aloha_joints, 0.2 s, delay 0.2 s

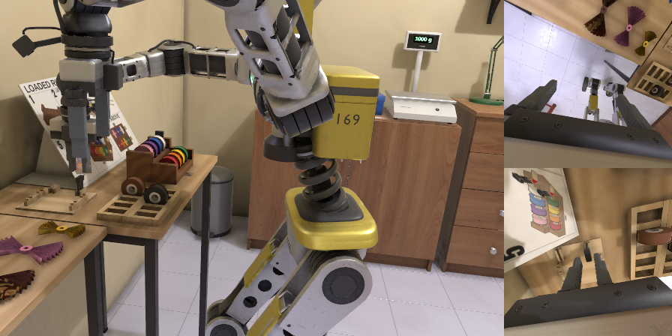R joints 90 33 -100 79 -88 80 -35, 521 -176 79, 0 0 -100, -99 15 0, 23. L joints -28 131 43 117 125 -80 49, 363 233 269, 0 0 -100, 0 -100 0, 110. Torso joints 366. Base. Camera 160 914 458, -6 -95 -31, -100 4 6
[-0.495, 2.293, 0.748, 2.037, 2.181, -1.398, 0.849, 1.00, 1.572, 0.573, -1.747, 1.384, -1.537, 1.400, -0.614, 0.21, 0.366, 0.000, 0.000, 0.000]

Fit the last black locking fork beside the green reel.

[-0.495, 2.293, 0.748, 2.037, 2.181, -1.398, 0.849, 1.00, 1.551, 0.569, -1.754, 1.377, -1.550, 1.378, -0.608, 0.21, 0.366, 0.000, 0.000, 0.000]
